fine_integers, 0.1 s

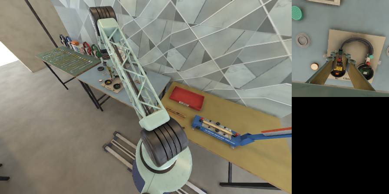R 878 -487 60, 0 0 -100, -100 1 0, 17. Base. Camera 20 143 792, 34 -57 -75, -86 -52 0
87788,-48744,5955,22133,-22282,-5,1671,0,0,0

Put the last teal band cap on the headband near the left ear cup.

87795,-48751,5860,22137,-22288,-14,3171,-3,-7,-3
